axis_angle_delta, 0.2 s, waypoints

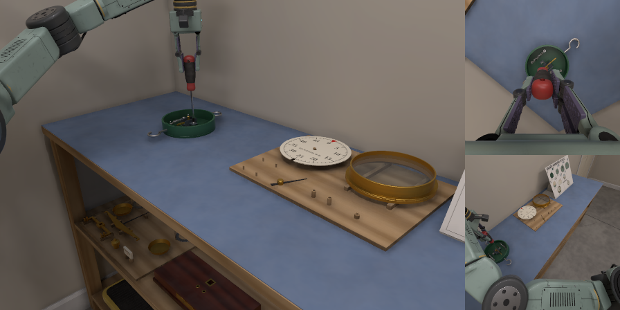R 816 191 204, 0 0 -100, -79 62 0, 31. Base. Camera 201 -767 444, 56 71 -42, 77 -63 -3

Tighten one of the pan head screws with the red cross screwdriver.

position: 0.1 0.1 -0.2; rotation: 0.01 0.00 -1.00 29.2; gripper: 2.2
base: 0.0 0.0 0.0
